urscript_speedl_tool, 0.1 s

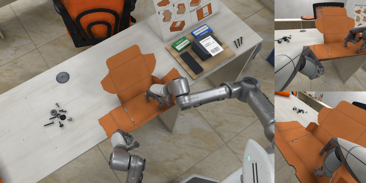R 70 1282 614, -5 98 -17, -80 6 60, 31, tips 13 18 134, 16 83 135, 7 47 80, -11 43 71. L -47 1289 437, 46 84 30, 63 -6 -77, 0, tips 17 -43 134, 18 -56 135, 7 -47 73, -11 -45 65. Base. Camera 1302, -1 88 47, 100 1 0

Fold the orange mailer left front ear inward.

speedl(in_tool([0.000, 0.000, 0.000, 0.00, 0.00, 0.00]), a=5) # right
rq_move(157) # right
set_thumb([0.000, 0.000, 0.000]) # right
set_index([0.000, 0.000, 0.000]) # right
set_middle([0.000, 0.000, 0.000]) # right
set_ring([0.000, 0.000, 0.000]) # right
speedl(in_tool([0.049, -0.061, -0.021, 0.00, -0.03, -0.01]), a=5) # left
rq_move(255) # left
set_thumb([0.000, 0.000, 0.000]) # left
set_index([0.000, 0.000, 0.000]) # left
set_middle([0.000, 0.000, 0.000]) # left
set_ring([0.000, 0.000, 0.000]) # left
set_base([0.000, 0.000, 0.00])
